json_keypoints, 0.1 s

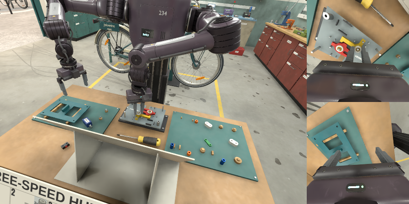R 350 -353 95, -1 0 -100, -94 34 1, 110. L 382 3 57, -1 0 -100, 50 -87 0, 21. Base. Camera 905 165 548, -78 -14 -61, -24 97 8
{"right": {"points": [350.5, -353.6, 215.3, 410.9, -375.3, 94.9, 288.7, -330.8, 95.8]}, "left": {"points": [382.7, 3.5, 177.3, 392.3, -14.7, 57.3, 371.9, 21.2, 57.3]}, "base": [0.0, 0.0, 0.000]}

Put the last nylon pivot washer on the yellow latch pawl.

{"right": {"points": [350.5, -353.4, 215.3, 410.9, -375.2, 94.9, 288.8, -330.7, 95.7]}, "left": {"points": [382.1, 5.3, 177.7, 389.7, -9.3, 57.7, 373.6, 19.0, 57.7]}, "base": [0.0, -0.2, 0.000]}
